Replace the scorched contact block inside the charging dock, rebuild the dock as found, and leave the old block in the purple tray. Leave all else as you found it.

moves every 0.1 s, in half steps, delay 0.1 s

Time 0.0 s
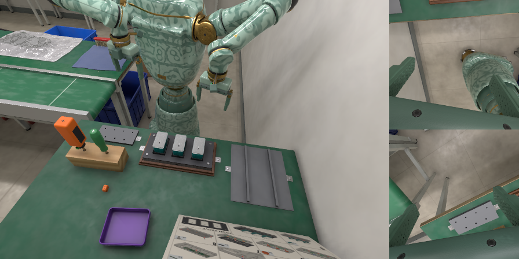C550 R440605418501600501590500457110e377545454 L528618391501600500410501543110e580532430

hold
R501496502 L500496500
R501486502e503484505 L501486502e495480503
R499476503e506470510 L501474502e492462505
R500464504498500501500e509458513 L500464504498500501500e490452504
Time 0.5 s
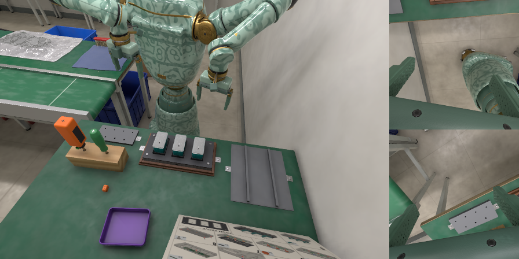C550 R440603418501600501590500457110e378544455 L528616391501600500410501543110e579530430

R500456504e510452515 L499458503e493448504
R501448502e510448515 L501450502e493446507
R500446500e510448515 L501444502e495446510
R500452500e510450515 L500448500e495450508
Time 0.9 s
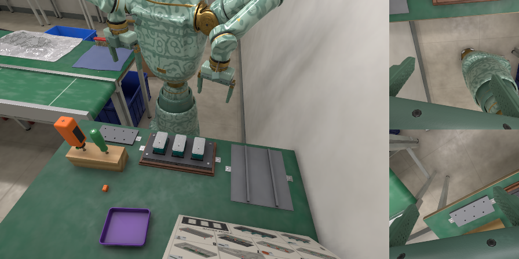C550 R440593419500600500590500457110e380534458 L528606391500600499410501543110e577519432

R498456501e509454513 L501458502e497456502
R500458500e508458512 L501460502e497458502
R500460500e506458510 L500460500e497458502
R499460503e506458510 L500460500e497458502
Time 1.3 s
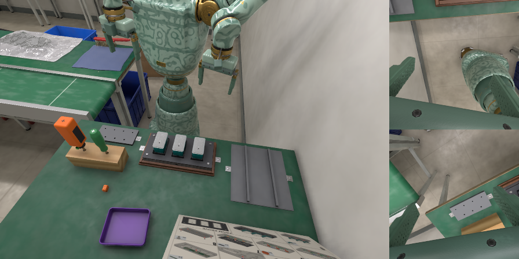C550 R440583419500600500590500457110e382523461 L528597391500600499410501543110e576509433

R498460501e506460510 L500460500e497458502
R500460500e508458509 L500458500e497458502
R500462500e507460507 L501460502e498460501
R501460502e505458508 L501460502e498458501
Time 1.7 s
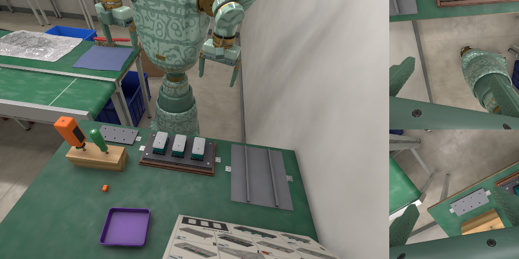C550 R440574419500600500590500457110e383514463 L528588391500600499410501543110e576500433

R499458503e507458507 L500460500e497458499
R500456500e508454509 L500456500e497456502
R500460500e507458507 L500458500e497458502
R500460500e506460506 L500460500e497460502
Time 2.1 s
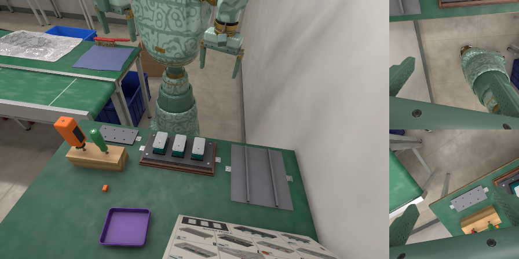C550 R440565419500600500590500457110e385505465 L528579391500600499410501543110e575490433

R500462500e506462506 L500462500e497462499
R500460500e506460506 L500460500e497460499
R498462501e506458506 L499462503e496458498
R498468501e505460504 L499466503e495460496
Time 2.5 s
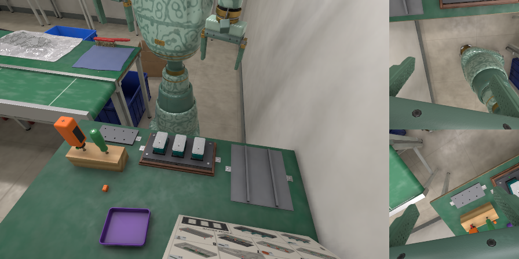C550 R440557419500600500590500457110e386496466 L528570391500600499410501543110e574482434

R498478501e504474502 L500478500e497472495
R500488500e503486501 L500490500
L500496500
R500498500
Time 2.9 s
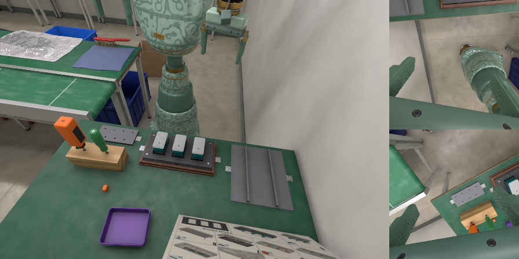C550 R440553419500600500590500457110e387490467 L528567391500600499410500543110e574475433

R500498500500500500500
hold
L500498500502500499500
hold
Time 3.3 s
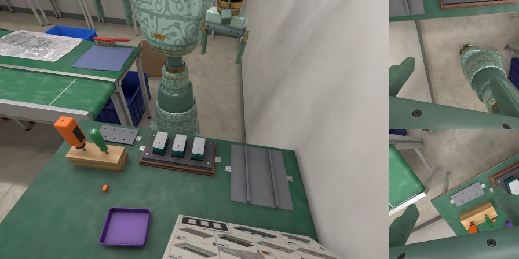C550 R440553418500600500590500457110e387490467 L528567391500600499410500543110e574475433

L507502503500498500500
R499498503 L518506505500494500500e518512505
L528510506503490501500e530524507
L537516510506486501500e539534509
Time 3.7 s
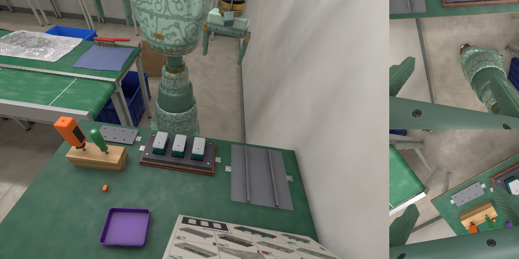C550 R440553419500600500590500457110e387490467 L530568391500600500408500540110e575476433

L543526515507484500500e545544511
L545534519509482499500e551556513
L545544526512482500500e554568513
L539554532513482501500e552580514
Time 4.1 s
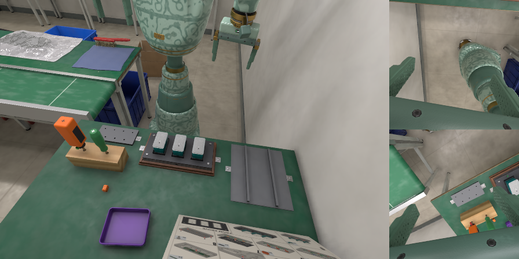C550 R440553418500600500590500457110e387490467 L540574394499600506404498528110e585486436

L531564537514482500500e549594514
L518574543516484499500e544608513
R500498500 L503580546517488501500e528616506
L483584548517494501500e517626504
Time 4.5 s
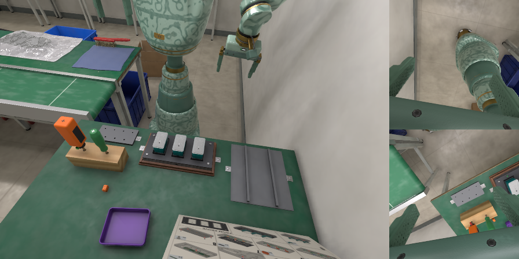C550 R440553418500600500590500457110e387490467 L545589402497598517401494516110e596506439

L465584549516498499500e502632499
L445582547513502499500e483634492
L426578545509508499500e466632488
L410566538504512500500
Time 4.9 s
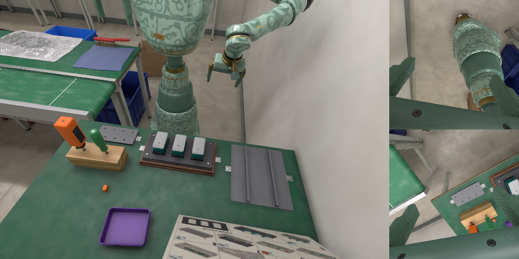C550 R440553418500600500590500457110e387490467 L537607412497596528401492514110e596535438

L399554536502516499500
L390544532497520499500
L384532527491522501500e410592474
L384518522487522501500e405578478
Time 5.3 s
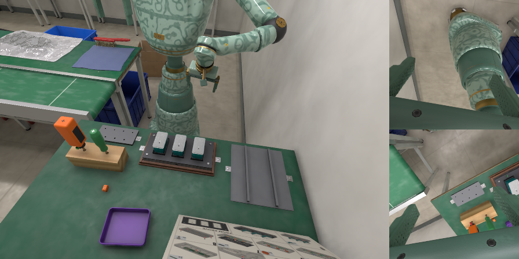C550 R440553418500600500590500457110e387490467 L514619419501596528404493527110e582560434

L388506517485520502500e405560478
L391496515483520504500e406548479
L400490514482518505500e411538483
L410484512480516506500e420526487
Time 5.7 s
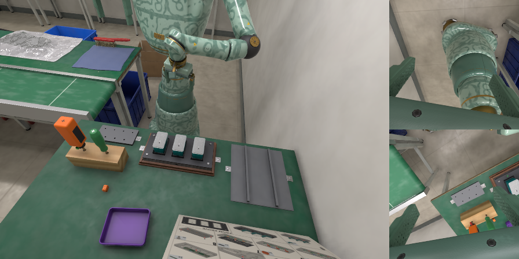C550 R440553418500600500590500457110e387490467 L490620423503599516410496542110e561574429

L422482512482514505500e430518490
L437482509484512505500e442512492
L452484507489510505500e457508496
L468488506490506504500
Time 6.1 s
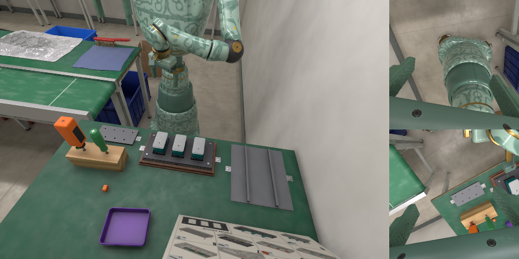C550 R440553418500600500590500457110e387490467 L475617425501600503414499552110e545578426

L483494504
hold
hold
hold
B501500501
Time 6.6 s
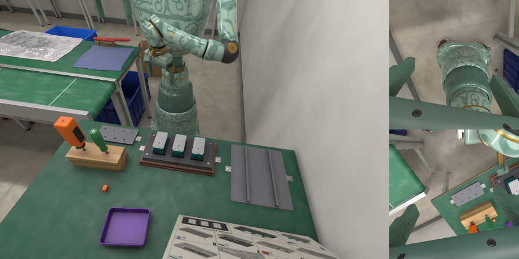C550 R440553418500600500590500457110e387490467 L471616425500600500415500553110e541579426

B503501502
B505502504
B508503507
B511504509
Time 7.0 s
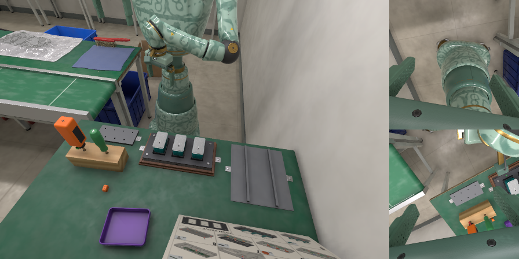C550 R441553417500600500591500458110e387490465 L472616423500600500415500552110e542579425

B513505511
B515506513
B517507514
L500498500 B520507516
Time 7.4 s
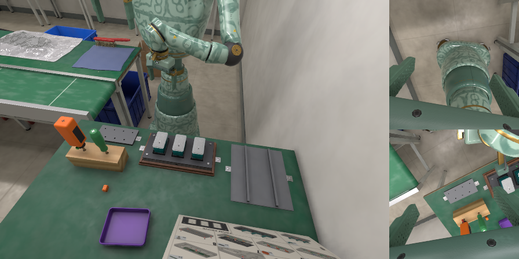C550 R444553409500600500592500461110e388490456 L475616417500600500413500549110e544579421

B522508518
B523509519
B525510521
B526510522
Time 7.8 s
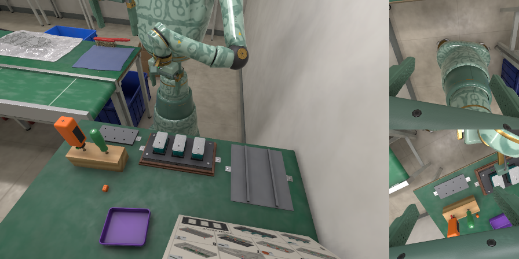C550 R449553397500600500594500467110e391490441 L479616406500600500410500544110e548579415

B528511523
B528511524
B529511524
B530511524
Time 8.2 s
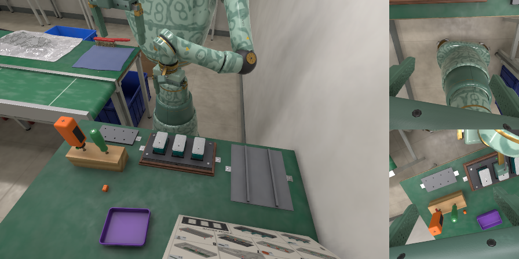C550 R456553382500600500596500473110e395490423 L486616393500600500407500538110e554579407

B530512525
B530512525
B529511524
B529511524
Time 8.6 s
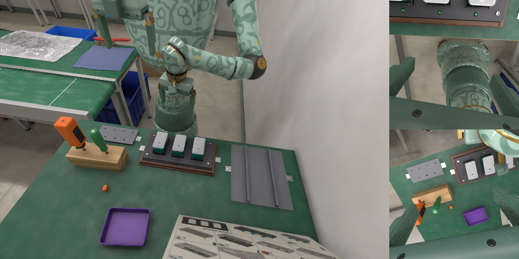C550 R466553366500600500598500481110e401490402 L494616380500600500405500531110e561579399

B529511524
B527511523
B526510522
B525510521
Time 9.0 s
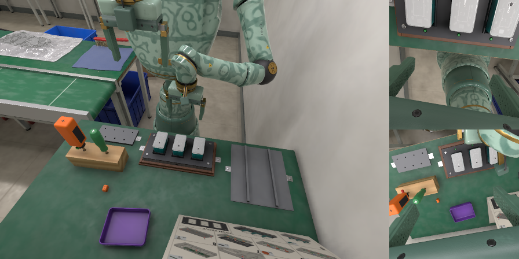C550 R475553352500600500599500488110e409490384 L503616368500600500403500524110e568579392

B524509520
B522508518
B520508516
B518507514
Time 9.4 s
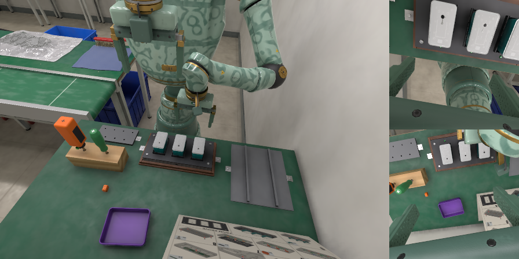C550 R484553342500600501600500493110e416490369 L511616359500600500402500518110e575579386

B516506513
B513505511
B511504509
B508503507
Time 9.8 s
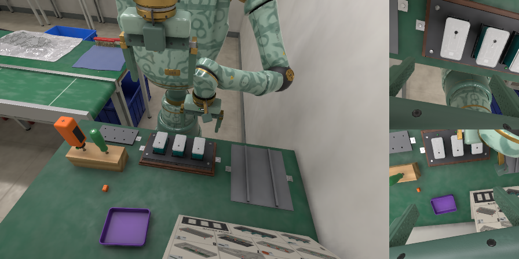C550 R490553335500600501600500497110e421490359 L516616354500600500401500515110e579579383

B506502505
B503501503
hold
hold
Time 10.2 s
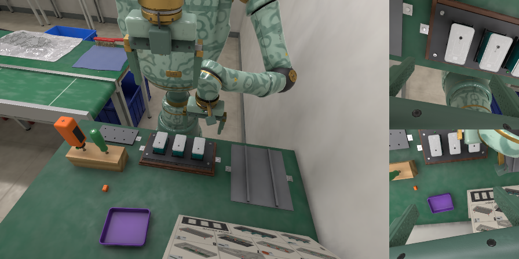C550 R492553333500600501600500498110e424490355 L518616352500600500401500513110e581579381

L496514490500500500473
L493530478500502500460
L492532477500502500465
L492526479
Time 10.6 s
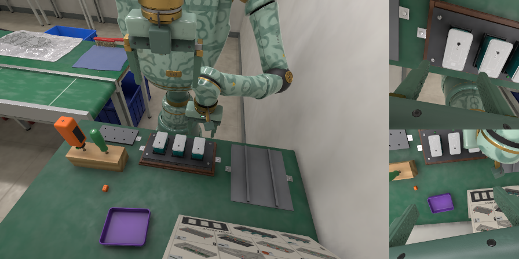C550 R492553333500600500600500498110e424490355 L517620349500600501401500514060e579580382

L495516489
hold
hold
hold
hold
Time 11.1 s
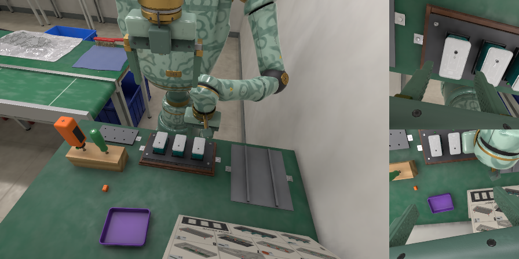C550 R492553333500600500600500498110e424490355 L516623347500600500401500514060e577582383

L500520500
L500544500e487524527
L498560501
L500566500497500499500
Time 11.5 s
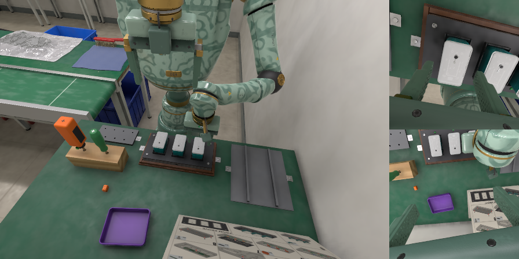C550 R492553333500600500600500498110e424490355 L516629347500600501401500514060e575584386

L500556500
L501540502
L501520502
hold
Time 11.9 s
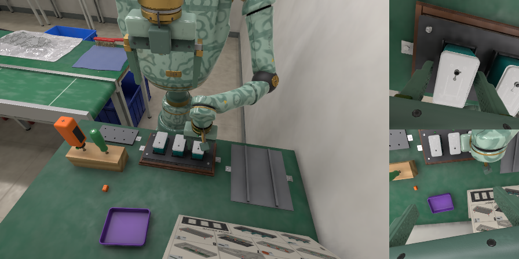C550 R492553333500600500600500498110e424490355 L516640347500600500401500514060e573588391

hold
hold
L498500501500500500460
L498500501500500500460
L500498500500500500460
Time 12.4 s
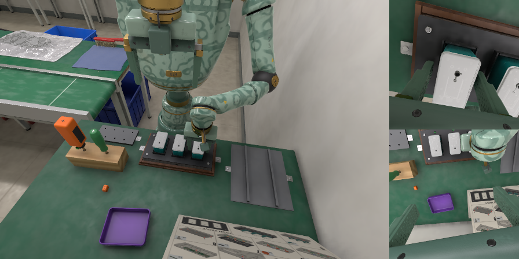C550 R492553333500600500600500498110e424490355 L516640347500600500401500514046e573588391

L500498500500500500490
L500498500500500500490
L500498500500500500490
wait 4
L500482500
L499466498
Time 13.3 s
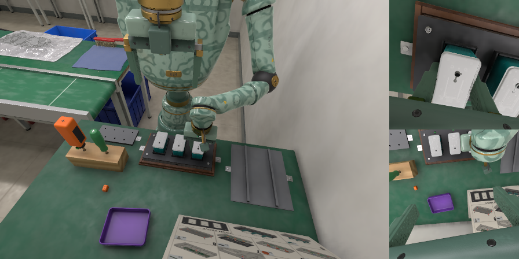C550 R492553333500600500600500498110e424490355 L516640346500600500401500514042e573588391

L499462484
L501468464
L500478436
L499488417
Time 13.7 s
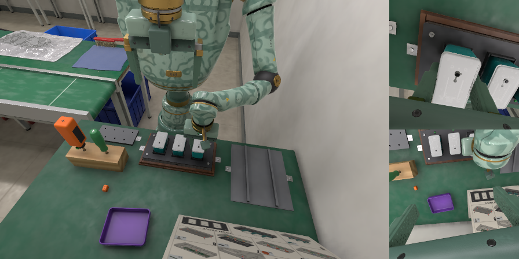C550 R492553333500600500600500498110e424490355 L516633342500600500401500514042e573586387

L500496407
L500502407498502501500
L499512420
L499522439
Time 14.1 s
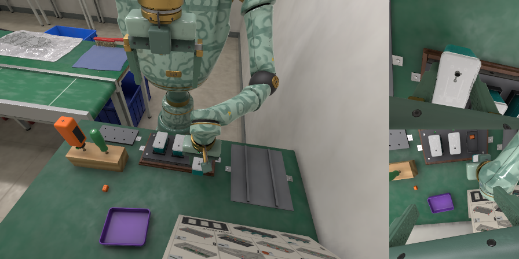C550 R492553333500600500600500498110e424490355 L516632323500600501401500515042e565581376

L499538465
L500550486
L502558499
L502558503
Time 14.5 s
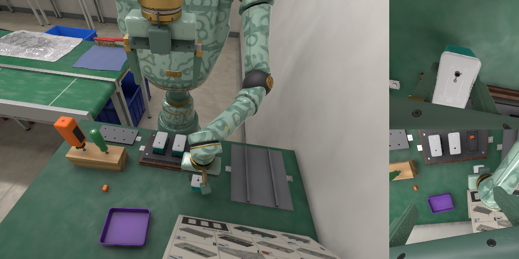C550 R492553333500600500600500498110e424490355 L516639314500600501401500515042e558579372

L499546503
L499532503
L499514503
L499504503
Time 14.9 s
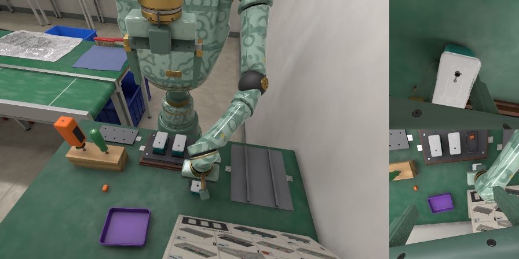C550 R492553333500600500600500498110e424490355 L516649314500600500401500515042e555580373

hold
hold
L499504503500500500518
hold
hold
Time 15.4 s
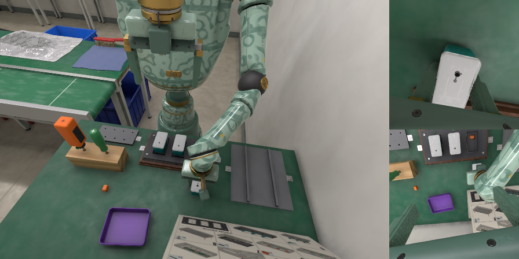C550 R492553333500600500600500498110e424490355 L516649314500600500401500515053e555580373

L500500500
R489504502500506500500 L500488500
R472512504500516500500 L500470500
R456520505500526500495 L500448500
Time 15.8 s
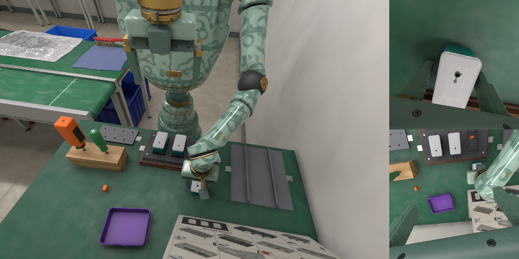C550 R491553333500600500600500497110e423490355 L516649314500600500401500515060e556580373

R445524507500532500500 L500428500
R439528508500536500500 L500422500
R439528508500536500497 L500430500
R440526507500536500494 L495448510
